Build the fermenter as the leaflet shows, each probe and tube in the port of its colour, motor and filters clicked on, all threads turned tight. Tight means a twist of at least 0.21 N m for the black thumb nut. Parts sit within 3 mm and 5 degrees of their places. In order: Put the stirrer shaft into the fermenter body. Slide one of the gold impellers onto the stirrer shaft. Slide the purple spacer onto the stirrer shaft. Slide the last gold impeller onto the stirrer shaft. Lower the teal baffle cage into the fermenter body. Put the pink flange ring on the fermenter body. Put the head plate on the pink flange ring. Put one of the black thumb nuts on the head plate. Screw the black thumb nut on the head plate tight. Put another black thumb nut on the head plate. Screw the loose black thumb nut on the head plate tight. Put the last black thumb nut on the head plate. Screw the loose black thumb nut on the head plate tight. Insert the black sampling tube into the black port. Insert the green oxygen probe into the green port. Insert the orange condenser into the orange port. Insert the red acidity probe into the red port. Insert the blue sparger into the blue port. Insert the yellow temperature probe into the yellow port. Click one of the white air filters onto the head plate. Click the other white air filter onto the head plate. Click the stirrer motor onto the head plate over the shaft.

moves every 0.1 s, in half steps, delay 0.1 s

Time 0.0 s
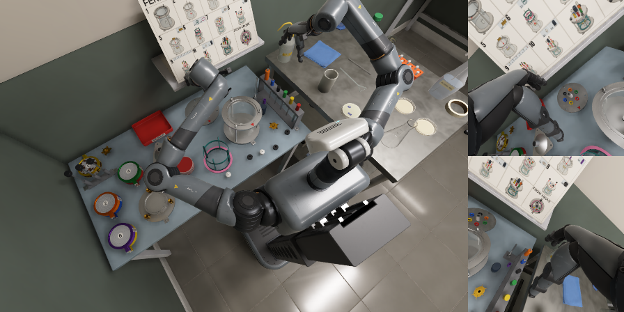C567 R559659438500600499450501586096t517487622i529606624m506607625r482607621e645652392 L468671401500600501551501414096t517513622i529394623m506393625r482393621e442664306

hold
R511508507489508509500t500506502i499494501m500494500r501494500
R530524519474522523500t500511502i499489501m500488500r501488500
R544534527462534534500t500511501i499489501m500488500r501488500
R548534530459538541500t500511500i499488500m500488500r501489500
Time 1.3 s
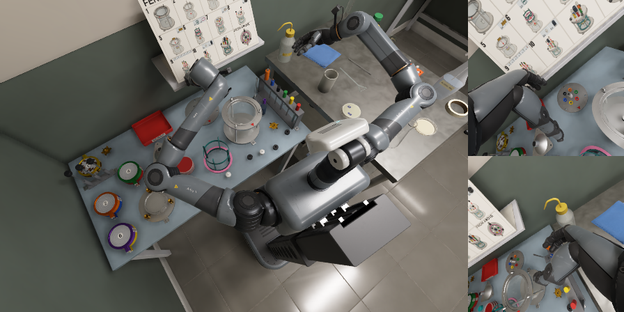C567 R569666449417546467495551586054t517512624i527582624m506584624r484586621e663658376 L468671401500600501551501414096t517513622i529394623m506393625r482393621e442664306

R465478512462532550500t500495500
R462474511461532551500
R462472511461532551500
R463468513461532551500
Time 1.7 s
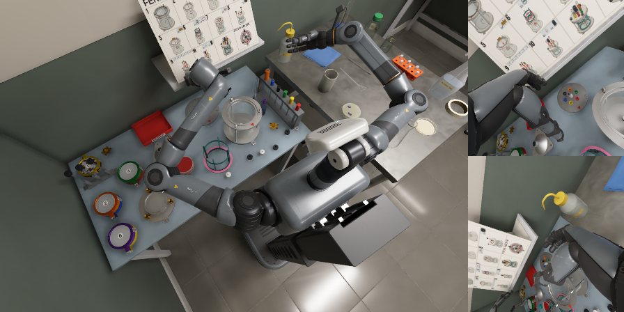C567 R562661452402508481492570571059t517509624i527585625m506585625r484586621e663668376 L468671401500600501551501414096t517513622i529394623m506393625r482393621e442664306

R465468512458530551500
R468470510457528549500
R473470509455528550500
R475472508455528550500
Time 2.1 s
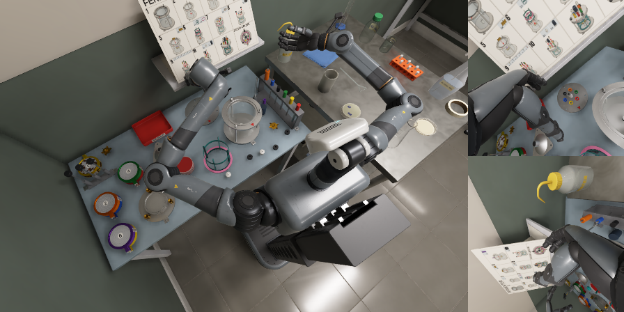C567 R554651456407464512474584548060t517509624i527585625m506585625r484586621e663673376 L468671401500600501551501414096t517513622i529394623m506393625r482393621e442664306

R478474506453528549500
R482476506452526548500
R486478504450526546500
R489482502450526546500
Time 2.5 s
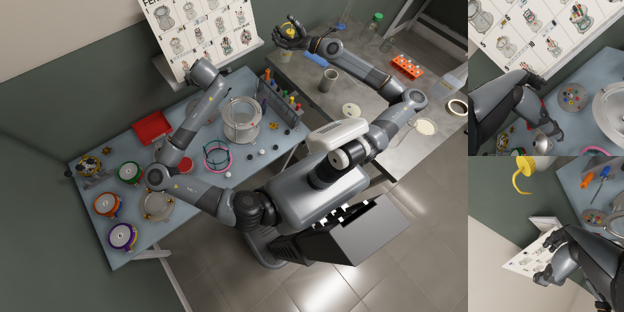C567 R550645459431444546450583525060t517509624i527585625m506585625r484585621e663667377 L468671401500600501551501414096t517513622i529394623m506393625r482393621e442664306

R493486500450524546500
R497490499449524544500e489438497
R502494499448524545500e491462501
R506500499447526543500
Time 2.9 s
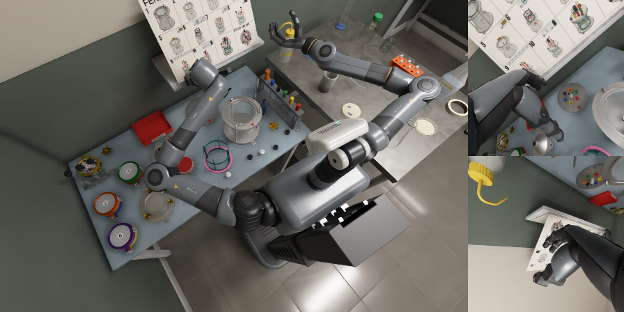C567 R550642460462450578427567508060t517509624i527585625m506585625r484585621e661652377 L468671401500600501551501414096t517513622i529394623m506393625r482393621e442664306

R508506498446526542500
R508512498445524540500
R509518499444524538500
R512524500444526538500
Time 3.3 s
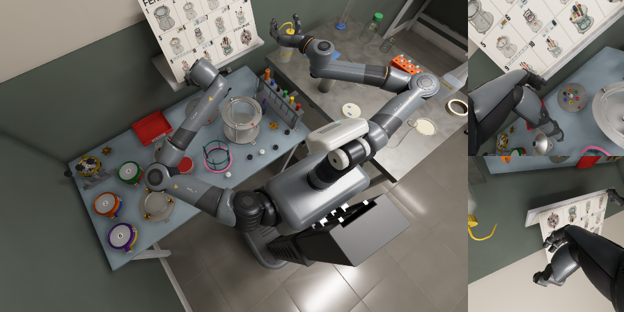C567 R553645461491480597409542501060t517509624i527585625m506585625r484585621e659649378 L468671401500600501551501414096t517513622i529394623m506393625r482393621e442664306

R512530500443528537500
R513536502442528532500
R513542502440526529500
R513548502438526528500
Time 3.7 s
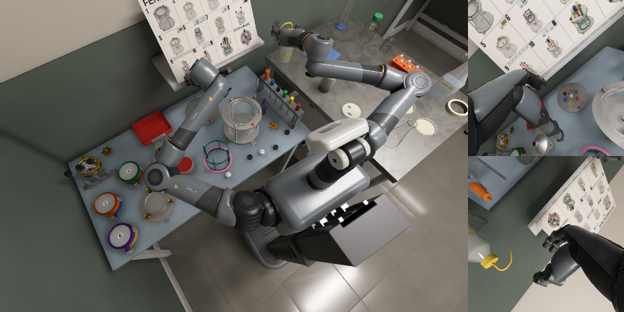C567 R556654461512523596402519508060t517509624i527585625m506585625r484585621e656652383 L468671401500600501551501414096t517513622i529394623m506393625r482393621e442664306

R512552500436528526500
R511558496437528524500
R509560492436526522500
R508560490434524518500
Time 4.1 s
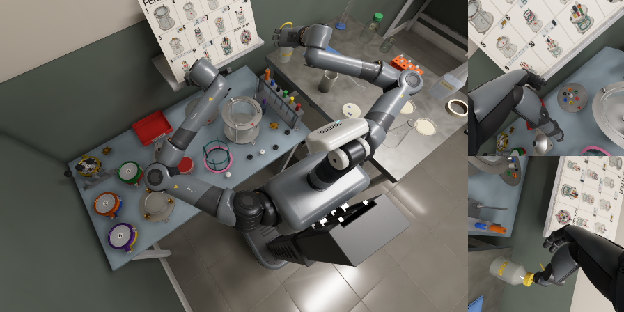C567 R559668459522568571403508522060t517509624i527585625m506585625r484585621e652655387 L468671401500600501551501414096t517513622i529394623m506393625r482393621e442664306

R507560484433522517500
R507562480433520517500
R505558476432518515500
R501552471430518516500
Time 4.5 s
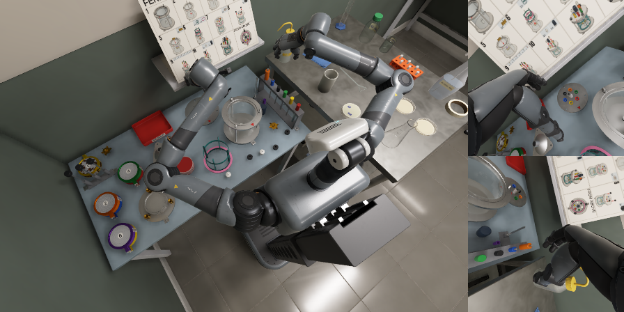C567 R561682454519595524407510534060t517509624i527585625m506585625r484585621e648658391 L468671401500600501551501414096t517513622i529394623m506393625r482393621e442664306

R500544469434516514500
R500538472440512513500
R499524479457508509500
hold
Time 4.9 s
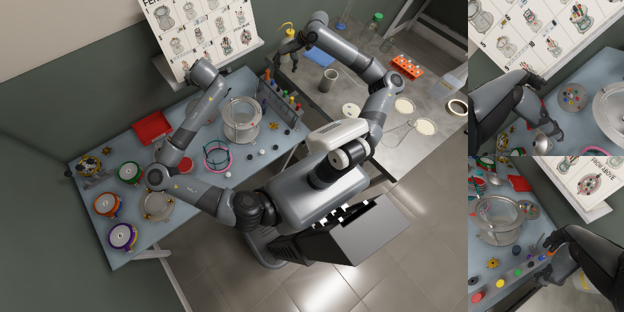C567 R560692446509597476409518538060t517509624i527585625m506585625r484585621e644663394 L468671401500600501551501414096t517513622i529394623m506393625r482393621e442664306

R501500497
hold
hold
Rt500499500i500501500m500499500
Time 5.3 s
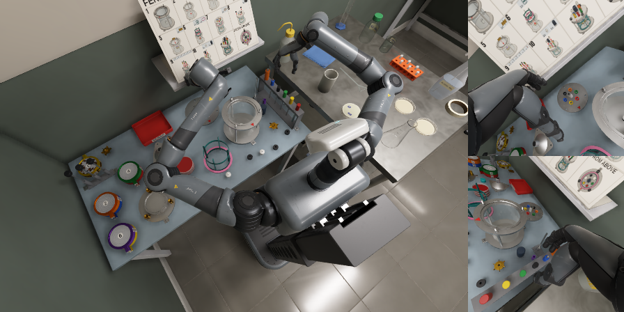C567 R560692445508596473409519538060t517509624i527585625m506585625r484585621e644664394 L468671401500600501551501414096t517513622i529394623m506393625r482393621e442664306

Rt500494500i501507501m500487496r501492499
Rt500487500i501514501m500468479r502470486
Rt500482499i502517499m500463461r503459467
Rt500484498i501513498m500473457r502464454
Rm500489470r501482462
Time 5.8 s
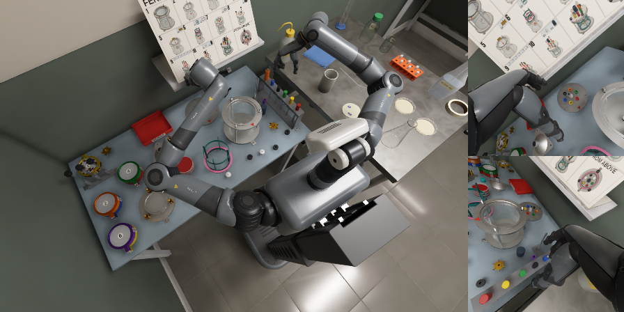C567 R560692445508596473409519538063t517497624i528598626m506555605r486557608e644664394 L468671401500600501551501414096t517513622i529394623m506393625r482393621e442664306

hold
Rr500498492
Rr500500495
Rr500501496
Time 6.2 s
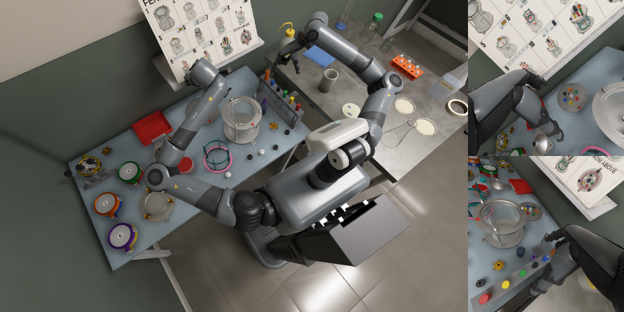C567 R560692445508596473409519538070t517488622i529605624m506544576r487539570e644664394 L468671401500600501551501414096t517513622i529394623m506393625r482393621e442664306

hold
hold
hold
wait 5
L500474500t500495501i499505501m500506500r501506500
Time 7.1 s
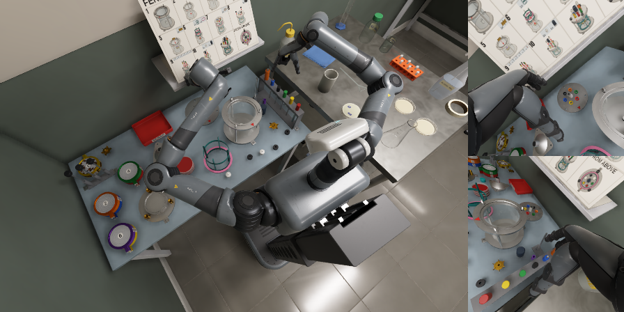C567 R560692445508596473409519538070t517488622i529605624m506544575r487540567e644664394 L468671401500600501551501414096t517513622i529394623m506393625r482393621e442664306

L499452498t500489502i499511501m500511500r501511500
L493452488i499511501m500512500r501512500
L484464473t500488500i499512500m500512500r501512500
L467466452t500489500i499511500m500512500r501512500
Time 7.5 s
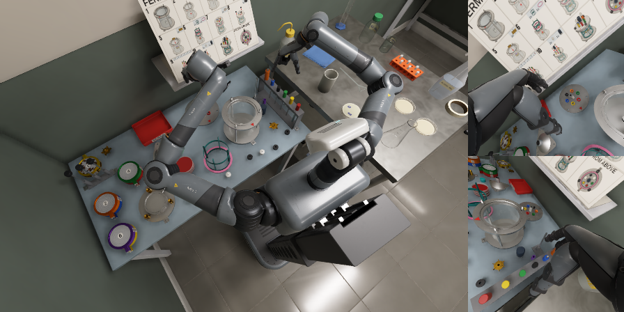C567 R560692445508596473409519538070t517488622i529605624m506544575r487540567e644664394 L467664400500600501551501414084t517504624i528404625m506403625r483403621e442661307

L451464438t500490500i500505500m500505500r500505500
L439462434t500495500i500505500m500505500r500505500
L439466436t500495500i500502500m500501500
L456476442t500488500i499507500m500504500
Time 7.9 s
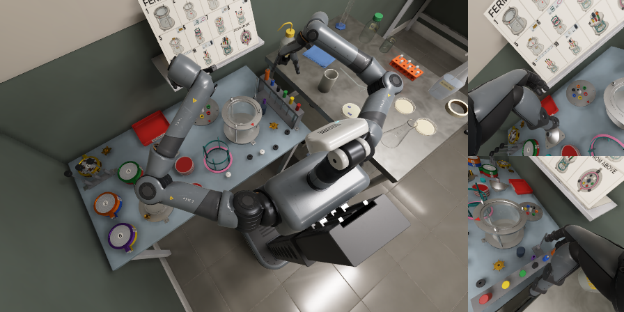C567 R560692445508596473409519538070t517488622i529605624m506544575r487540567e644664394 L455655386500600501551501414062t517492624i527414625m506413625r484413621e439659296

L483486447t500498500i500501500m500501500
L513490436t500502500m500501500e496484442
L534490421e500464418
L541488408e506462405
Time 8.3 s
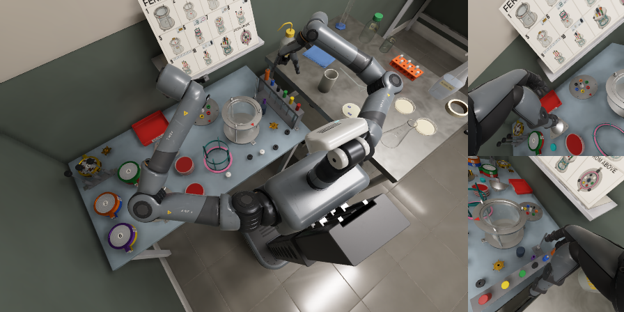C567 R560692446508596473409519538070t517488622i529605624m506544575r487540567e644664394 L454652373500600501551501414057t517489624i527416625m506415625r484414621e437657284

L535486402e514468399
L524486407e519480407
L516486414e522490419
L512486418e518506433
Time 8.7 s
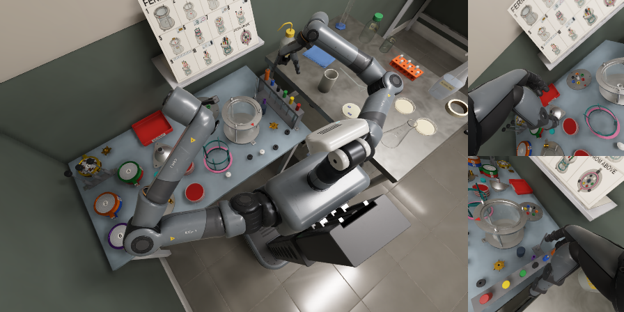C567 R560692445508596473409518538070t517488622i529605624m506544575r487540567e644664394 L460649352499600502551502414059t517491624i527416625m506415625r484414621e440650262

L508486423e506532464
L505486422e499546479
L500486418e501546478
L495484414e505540474
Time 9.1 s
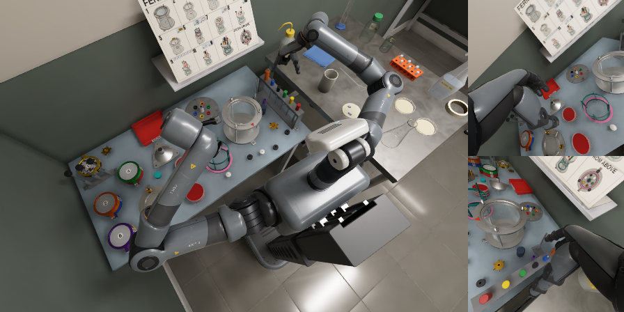C567 R560692445508596473409519538070t517488622i529605624m506544575r487540567e644664394 L462646335499600502551502414059t517491624i527416625m506415625r484414621e442656252

L495486426e507528477
L495490445e507520480
L497494472e504508488
L498498492
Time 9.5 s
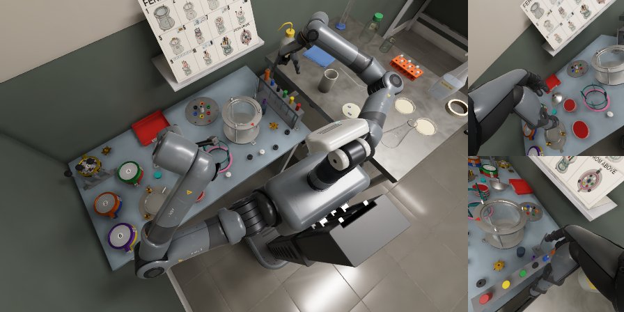C567 R560692445508596473409518538070t517488622i529605624m506544575r487540567e644664394 L461644321500600502551502414059t517491624i527416625m506415625r484414621e443664247

hold
hold
hold
hold
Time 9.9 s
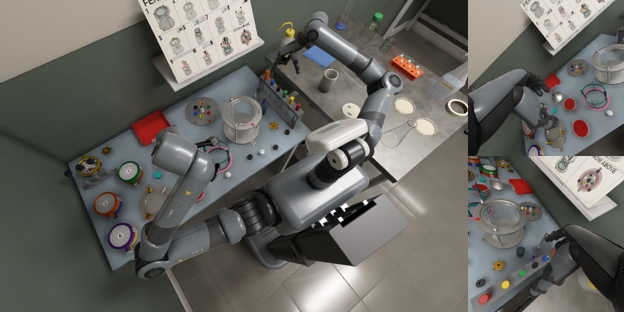C567 R560692445508596473409519538070t517488622i529605624m506544575r487540567e644664394 L461644321500600501551501414059t517491624i527416625m506415625r484414621e443664247

hold
hold
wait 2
R500494500e502486499 L500494500e500494500
R500482500e502474499 L500482500e500482500
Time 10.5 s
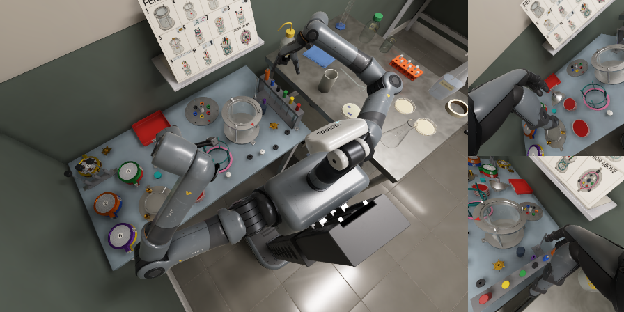C567 R560692445508596473409519538070t517488622i529605624m506544575r487540567e644664394 L461644321500600501551501414059t517491624i527416625m506415625r484414621e443664247

R500468500e500468500 L500468500e500468500
R499458498e498464501 L502458499e500456500
R500448500e498458501 L502448499e502448499
R502458499e500464500 L500458500e500458500
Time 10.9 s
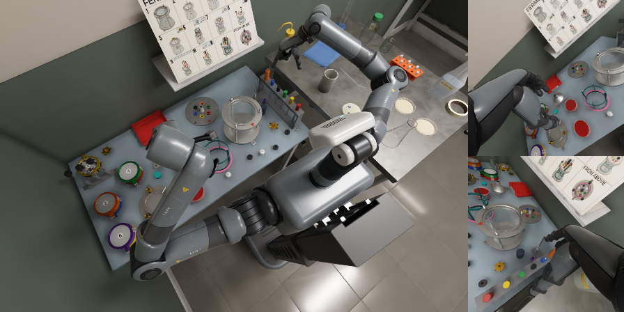C567 R560684445508596473409518538070t517488622i529605624m506544575r487540567e644657394 L461636321500600501551501414059t517491624i527416625m506415625r484414621e443657247

R502462499e502462499 L500462500e500462500
R500462500e500458500 L500460500e501460497
R500462500e500460500 L500462500e499462498
R499460498e500460500 L499460498e498462501
